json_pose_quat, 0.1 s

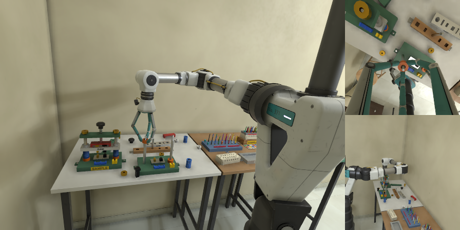R 471 -320 158, 0 0 -100, -93 -36 0, 24, tips 0 -16 199, 16 10 199, -18 11 199. Base. Camera 321 417 515, 3 -96 -28, -99 -7 10
{"arm": {"position": [0.471, -0.320, 0.158], "rotation": [0.001, 0.826, -0.563, 0.000], "gripper": 0.024, "thumb": [0.000, -0.016, 0.199], "index": [0.016, 0.010, 0.199], "middle": [-0.018, 0.011, 0.199]}, "base": [0.000, 0.000, 0.000]}

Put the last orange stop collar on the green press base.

{"arm": {"position": [0.471, -0.320, 0.129], "gripper": 0.009, "thumb": [-0.001, -0.005, 0.196], "index": [-0.001, 0.002, 0.193], "middle": [0.001, 0.001, 0.192]}}
